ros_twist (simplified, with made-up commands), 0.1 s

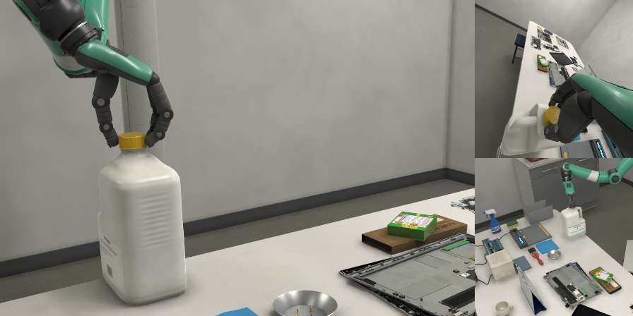R 629 326 272, 0 0 -100, -31 95 0, 43, tips 22 23 153, 34 85 155, 9 87 155. Camera 1563 771 461, -94 -26 -23, -26 96 -4

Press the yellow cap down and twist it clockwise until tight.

twist: {linear: {x: -0.012, y: 0.002, z: -0.001}, angular: {x: 0.01, y: 0.01, z: -0.60}}
gripper: {position: 0.026}
thumb: {thumb_x: -0.001, thumb_y: 0.047, thumb_z: 0.001}
index: {index_x: -0.008, index_y: -0.020, index_z: -0.007}
middle: {middle_x: 0.000, middle_y: -0.027, middle_z: -0.008}
